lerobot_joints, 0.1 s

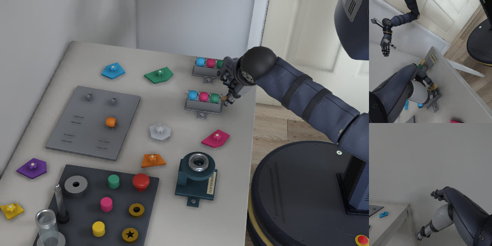R joints 19 50 -3 129 -134 55 -117, 543 -224 169, 47 63 -62, 88 -26 40, 96, tips 15 -12 123, 21 106 124, 4 106 125, -13 107 122, -28 104 102. L joints 48 75 -46 122 107 -63 -70, 427 234 41, 35 -7 -93, 19 98 0, 2, tips 15 -33 124, 16 -57 126, 7 -43 69, -10 -40 61, -20 -38 54. Torso joints 607. Camera 559 1165 866, -2 -71 -70, -100 -1 5
{"right_j1.pos": 19.3, "right_j2.pos": 50.2, "right_j3.pos": -2.9, "right_j4.pos": 129.4, "right_j5.pos": -133.5, "right_j6.pos": 55.3, "right_j7.pos": -116.7, "right_grip.pos": 100, "right_thumb_x.pos": 14.9, "right_thumb_y.pos": -12.0, "right_thumb_z.pos": 123.1, "right_index_x.pos": 21.1, "right_index_y.pos": 105.6, "right_index_z.pos": 124.2, "right_middle_x.pos": 3.9, "right_middle_y.pos": 106.3, "right_middle_z.pos": 125.3, "right_ring_x.pos": -12.5, "right_ring_y.pos": 106.7, "right_ring_z.pos": 121.6, "right_little_x.pos": -28.1, "right_little_y.pos": 104.4, "right_little_z.pos": 102.2, "left_j1.pos": 47.6, "left_j2.pos": 75.3, "left_j3.pos": -46.1, "left_j4.pos": 121.9, "left_j5.pos": 107.5, "left_j6.pos": -62.8, "left_j7.pos": -70.3, "left_grip.pos": 2, "left_thumb_x.pos": 15.2, "left_thumb_y.pos": -32.6, "left_thumb_z.pos": 124.4, "left_index_x.pos": 16.4, "left_index_y.pos": -56.5, "left_index_z.pos": 126.0, "left_middle_x.pos": 6.5, "left_middle_y.pos": -43.5, "left_middle_z.pos": 69.1, "left_ring_x.pos": -9.5, "left_ring_y.pos": -40.2, "left_ring_z.pos": 60.8, "left_little_x.pos": -20.4, "left_little_y.pos": -38.1, "left_little_z.pos": 54.5, "t1.pos": 606.7}

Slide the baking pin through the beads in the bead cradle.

{"right_j1.pos": 19.3, "right_j2.pos": 50.2, "right_j3.pos": -2.9, "right_j4.pos": 129.3, "right_j5.pos": -133.5, "right_j6.pos": 55.3, "right_j7.pos": -116.7, "right_grip.pos": 100, "right_thumb_x.pos": 14.9, "right_thumb_y.pos": -12.0, "right_thumb_z.pos": 123.1, "right_index_x.pos": 21.1, "right_index_y.pos": 105.6, "right_index_z.pos": 124.3, "right_middle_x.pos": 3.9, "right_middle_y.pos": 106.3, "right_middle_z.pos": 125.3, "right_ring_x.pos": -12.6, "right_ring_y.pos": 106.7, "right_ring_z.pos": 121.6, "right_little_x.pos": -28.2, "right_little_y.pos": 104.3, "right_little_z.pos": 102.2, "left_j1.pos": 47.6, "left_j2.pos": 75.2, "left_j3.pos": -46.0, "left_j4.pos": 121.9, "left_j5.pos": 107.5, "left_j6.pos": -62.9, "left_j7.pos": -70.3, "left_grip.pos": 5, "left_thumb_x.pos": 15.2, "left_thumb_y.pos": -30.6, "left_thumb_z.pos": 124.4, "left_index_x.pos": 15.8, "left_index_y.pos": -58.6, "left_index_z.pos": 126.0, "left_middle_x.pos": 6.5, "left_middle_y.pos": -43.5, "left_middle_z.pos": 68.9, "left_ring_x.pos": -9.7, "left_ring_y.pos": -40.4, "left_ring_z.pos": 60.6, "left_little_x.pos": -20.0, "left_little_y.pos": -37.8, "left_little_z.pos": 55.0, "t1.pos": 606.7}
